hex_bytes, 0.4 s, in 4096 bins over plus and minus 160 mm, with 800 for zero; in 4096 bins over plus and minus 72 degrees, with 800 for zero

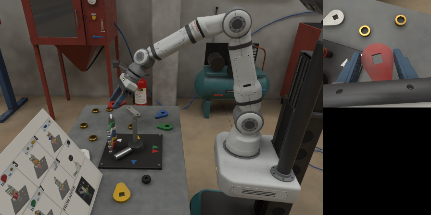R -194 474 912, -58 79 -21, -37 -2 93, 53. Camera 1434, 1 48 88, 100 -1 0

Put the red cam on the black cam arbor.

8554F365672B80291987F
